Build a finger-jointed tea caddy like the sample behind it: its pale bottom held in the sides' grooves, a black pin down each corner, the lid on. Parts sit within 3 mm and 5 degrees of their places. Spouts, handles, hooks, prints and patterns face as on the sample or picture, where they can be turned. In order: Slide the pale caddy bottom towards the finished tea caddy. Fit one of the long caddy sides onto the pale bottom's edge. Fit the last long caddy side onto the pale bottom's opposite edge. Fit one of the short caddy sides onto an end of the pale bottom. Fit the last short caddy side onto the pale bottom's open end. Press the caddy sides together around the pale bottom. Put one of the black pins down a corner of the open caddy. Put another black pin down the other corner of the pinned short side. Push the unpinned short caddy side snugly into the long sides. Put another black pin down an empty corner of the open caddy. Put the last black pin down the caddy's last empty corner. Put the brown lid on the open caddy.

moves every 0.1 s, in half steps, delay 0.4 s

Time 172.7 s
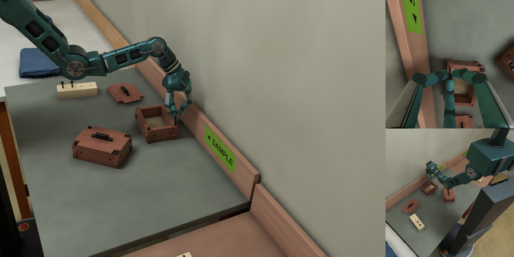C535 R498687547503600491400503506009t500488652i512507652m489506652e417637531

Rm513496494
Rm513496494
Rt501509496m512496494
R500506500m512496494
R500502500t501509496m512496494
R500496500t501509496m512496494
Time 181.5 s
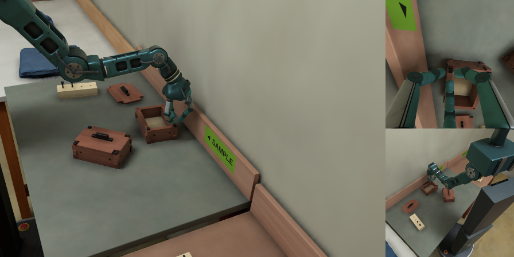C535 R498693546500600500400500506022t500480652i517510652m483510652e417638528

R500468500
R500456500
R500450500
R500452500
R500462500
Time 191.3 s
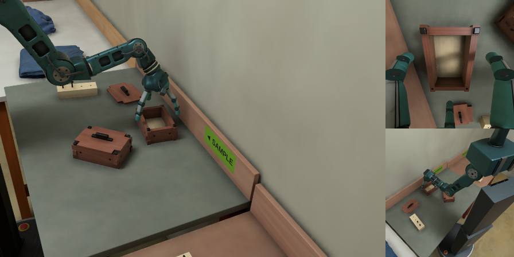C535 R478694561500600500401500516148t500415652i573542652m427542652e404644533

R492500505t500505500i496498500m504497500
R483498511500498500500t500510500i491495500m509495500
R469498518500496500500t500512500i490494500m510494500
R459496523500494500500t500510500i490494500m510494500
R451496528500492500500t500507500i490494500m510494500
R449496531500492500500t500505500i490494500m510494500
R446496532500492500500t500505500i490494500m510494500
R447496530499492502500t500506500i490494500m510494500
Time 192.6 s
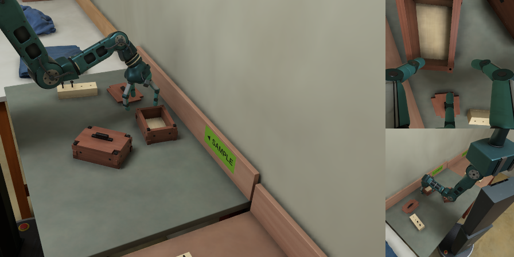C535 R459693573500600499400500506096t500438653i547527653m454527653e392648533

R449496531500492500500t500510500i489494500m511494500
R448498533499492502500t500512500i489494500m511494500
R448498533499492502500t500512500i489494500m511494500
R447498530502492501500t500512500i489494500m511494500
R447498530502492501500t500513500i495497500m505497500
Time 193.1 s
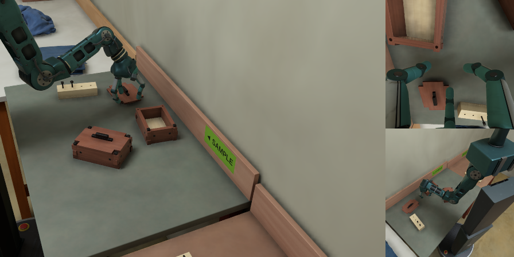C535 R446692581500600500400500499063t500452653i531518653m469518653e386650532

R447498530500492500500t500513500i496497500m504497500
R449498531500492500500t500510500m501499500
R449498531502492501500t500506497i489494495m511494495
R449498531501492503500t500502500i499499500m501499500
R449498531501492503500t500504499i496498498m504497498
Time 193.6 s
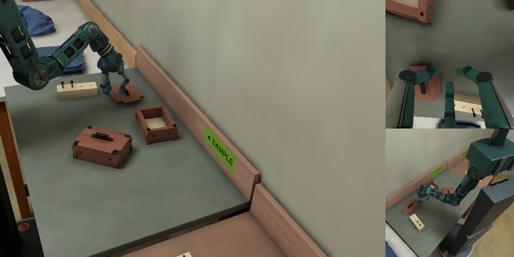C535 R432692589500600500400500492031t500472653i519511653m481511653e381650533

R449500531500492500500t500512496i489494494m511494494
R447500530500492500500t500501500i503502501m497502501
R446500532502494501500
R448500533502492501500t500495503
R449502531500492500500
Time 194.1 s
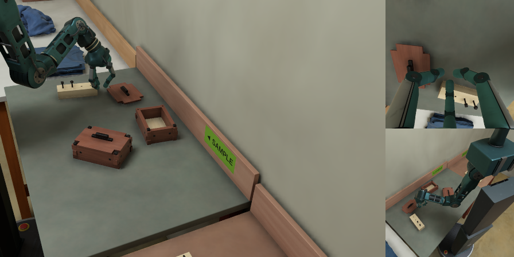C535 R418691597500600500401500484012t500483651i511506650m489507650e378650535

R449502531499492502500
R447502530499492502500
R447502530500492500500
R447504530500492500500
R450504529500494500500
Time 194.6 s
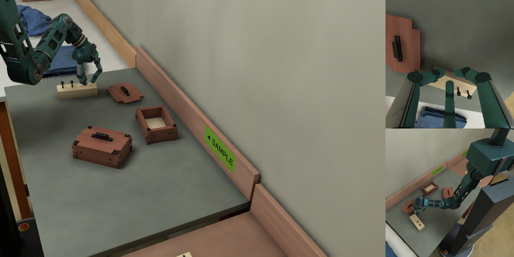C535 R404692606500600500403500478023t500480652i517510652m483510652e375650539

R455504526500494500500
R465502520500494500500
R477502514
R488500507
hold
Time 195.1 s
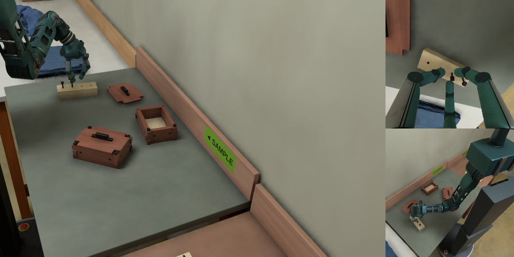C535 R391693613500600500404500471023t500480652i517510652m483510652e371648544

hold
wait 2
R498508499502494501500
R498516499502492501500
R499522497502492501500
R499524497
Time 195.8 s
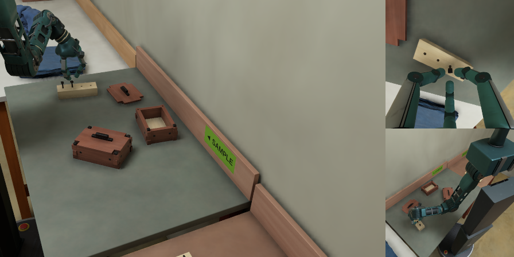C535 R388693615500600500405500470023t500480652i517510652m483510652e371647545

R501520498500498500500
R500514500
hold
R500502500
hold
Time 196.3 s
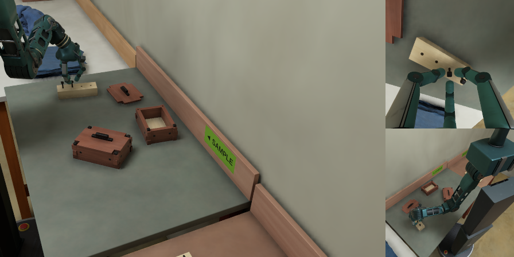C535 R388698615500600500406500465023t500480652i517510652m483510652e371648543

Rt500505500i496498500m504498500
hold
Rt500505500i496498500m504498500
Rt500505500i496497500m504498500
Ri496498500m504498500
Rt500502498i497498498m503498498
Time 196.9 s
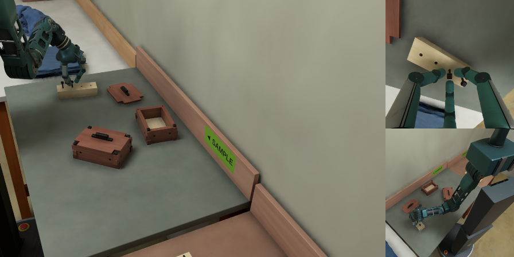C535 R388699615500600500406500465017t500484653i515509653m485509652e371648543

Rt500505497i492496495m506496496
Rt500507496i491495494m508496495
hold
hold
R500494500
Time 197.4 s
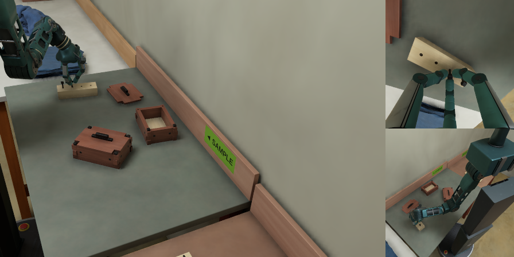C535 R388699615500600500406500465010t500487652i512507652m488507652e371648543

R500486500
R500476500
R501468498
R508462495500502500500
R521462490500504500500
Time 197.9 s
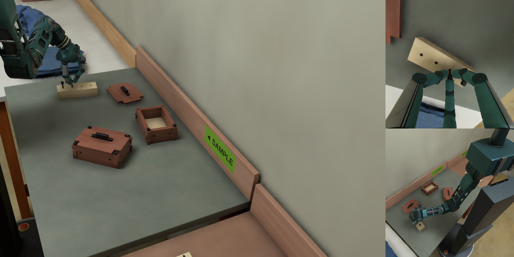C535 R388697615500600500406500465009t500487652i512507652m489506651e371648543

R548466474500510500500
R573472457500514500500
R595480445500518500500
R607488438497522501500
R612494434498524499500i492494496m506496497
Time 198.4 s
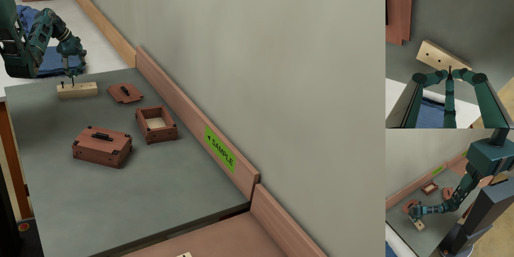C535 R393688612500600501405500468009t500487652i512507652m489506651e372648543

R611496436498524499500t500508496i491494495m507495496
R611496436498522499500t500509496i489493494m509495495
R611496439498522499500t500510495i488492493m510494494
R612494437501524498500t500509495i488492492
R611494436501524498500i488492492
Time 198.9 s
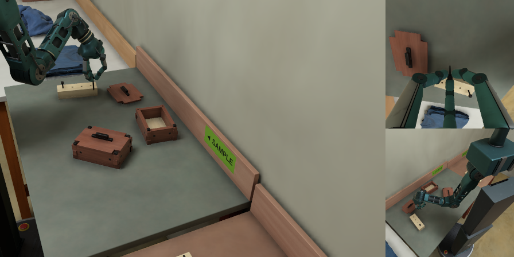C535 R420685596499600500401499487009t500488652i512507652m489506651e379650537

R607494438499522497500i488492493
R601494444498520499500
R575496458498516499500
R549498472498510499500
R523500486i488492493
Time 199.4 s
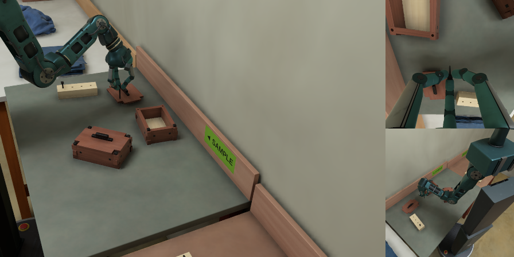C535 R449684580499600501400499508009t500488651i512507651m489506651e389648535

Rt500506497i492494495m505497497
Ri492494495
Ri492494495
Ri492494495
Ri492494495
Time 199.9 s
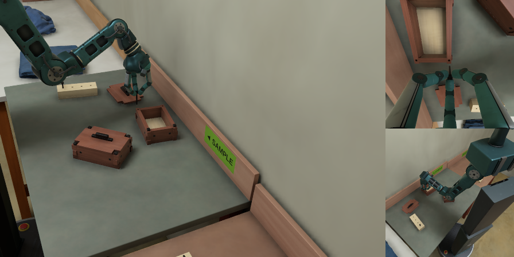C535 R461683573499600500401499516009t500488651i512507652m489506651e396647536

Ri492494495
Ri492494495
Ri492494495
R502502497497500498500i492494495
R505504492495498497500i492494495
R507506490492496497500i492494495
R505508492492496497500i492494495
R503508495495498497500i492494495
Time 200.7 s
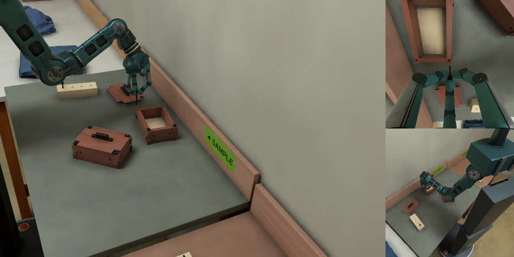C535 R461683573500600499401500516009t500488651i512507651m489506651e395647536

R501510498i492493495
R500512500i492493496
R500512500i492493496
R500510500i492493495
R500508500i492493495
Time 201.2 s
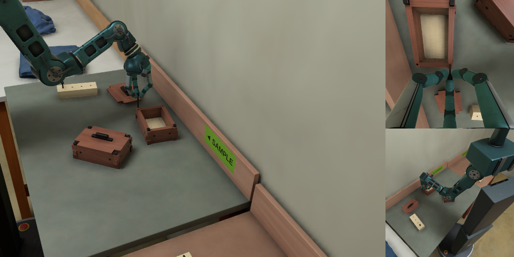C535 R462685571502600494401503513009t500488651i512507651m489506651e395647535

Ri492493495
Ri492493495
Rt500507497i491493495m507496497
Rt500508496i489492494m508495496
Rt500507497i492493495m507496497
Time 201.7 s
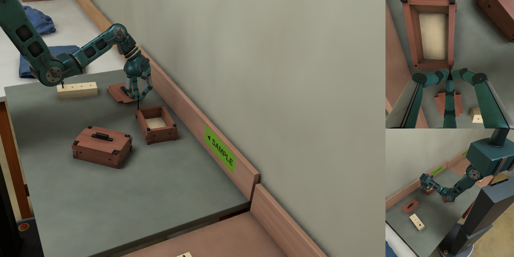C535 R462688571503600494401503513009t500488651i512507652m489506651e394647535

R500500500t500502499i497498499m502499499
Rt500499500i501500500m499500500
Rt500499500i501501500m499501500
Rt500498500i502501500m498501500
Rt500498500m498501500
hold
Rt500498500
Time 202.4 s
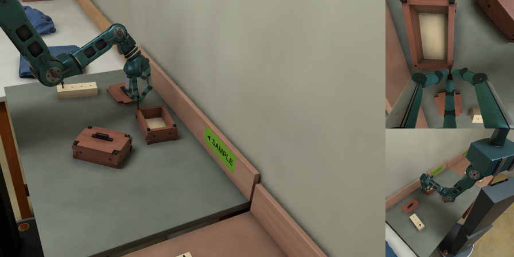C535 R462688571502600494401503513014t500485652i514508652m487507651e394647535

Rt500498500i501501500m499501501
Rt500498500m498501501
R501498498
R500492500i501501500
R500486500t500499500
R500484500
R498484499
R498490499
hold
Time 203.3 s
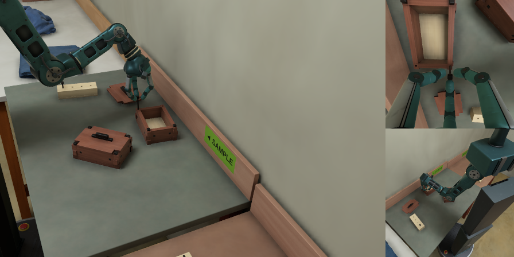C535 R462686571502600494401503513019t500482652i516509652m485509652e395647535

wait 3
R501502503505500503500
R498502506511500505500t500502500i498499500m502499500
R499502504509500504500t500504500i496498500m504498500
hold
Rt500504500i496498500m504498500
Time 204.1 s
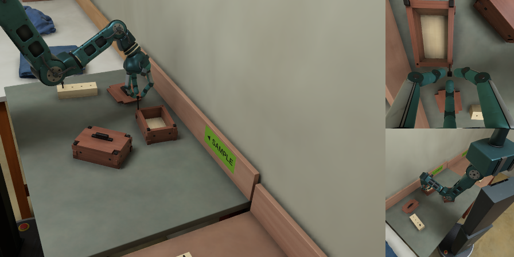C535 R461684571502600495401503513020t500481652i516509652m485509652e395647535

Rt500504500i496498500m504498500
Rt500504500i496498500m504498500
Rt500504500i496498500m504498500
Rt500504500i496498500m504498500
Rt500504500i496498500m504498500
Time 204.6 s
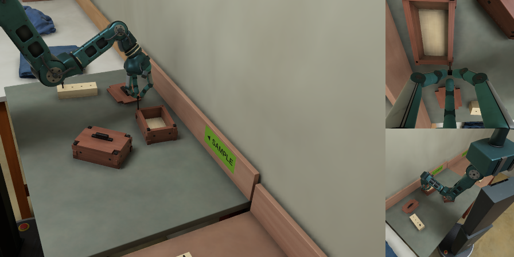C535 R461685572500600500401500513010t500486652i512507652m489507652e395647535

Rt500504500i496497500m504498500
Rt500501500i498499499m502499499
R498506499t500510494i486492490m514492490
R498514499t500520486i474485478m526485478
R501522496t500527481i467481469m533481469
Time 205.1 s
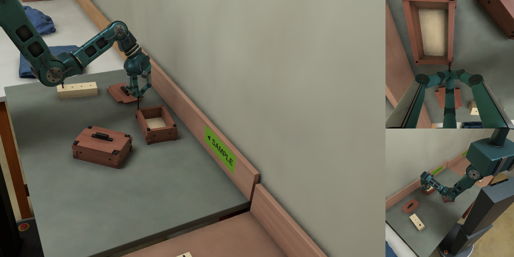C535 R461684572500600500401500513001t500491653i508505653m493504653e395647535

R500528493t500527481
R501530491
R502526494
R502518497
hold
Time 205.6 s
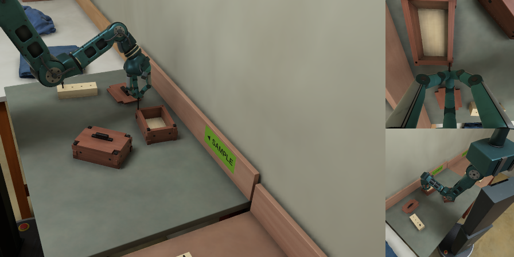C535 R461687572500600500401500513000t500492652i507504652m494503652e394647534

hold
R499506497
hold
R500512500
R500516500
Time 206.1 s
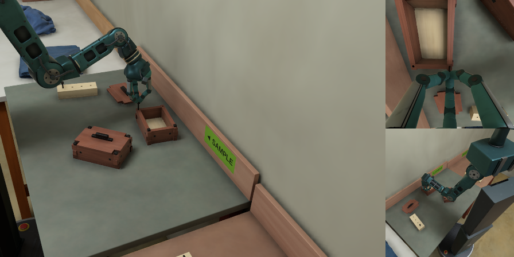C535 R462690571500600500401500513000t500492652i507504652m494503652e394648533

R500520500
R500522500
hold
hold
hold
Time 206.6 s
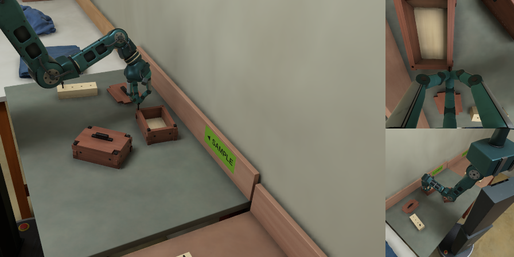C535 R462691571500600500401500513000t500492652i507504652m494503652e394648533

R500518500
R500528500
R498534499
R498530499
R500516500
R502496501t500526482m532482470
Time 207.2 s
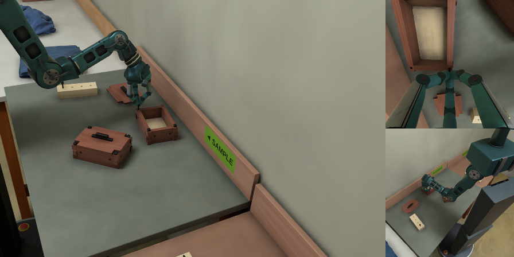C535 R462693571500600500401500513000t500492652i507504652m494503652e393648533

R502484501t500518488i476486480m523487480
R502478501t500502496i494497493m505497493
R500484500t500490500i508505499m490506500
Rt500488501i511506500m488507501
Rt500489502
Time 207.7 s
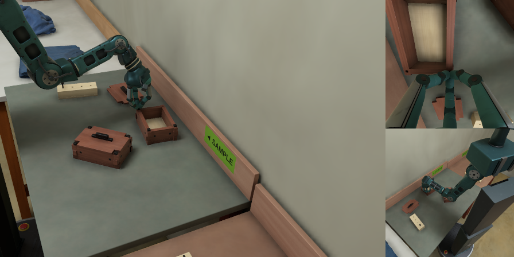C535 R462696571500600500401500513000t500492652i507504653m494503652e393648533

R500500500t500495501m495503501
Rt500499500i502501501
hold
R497500501
R483498508500494500500
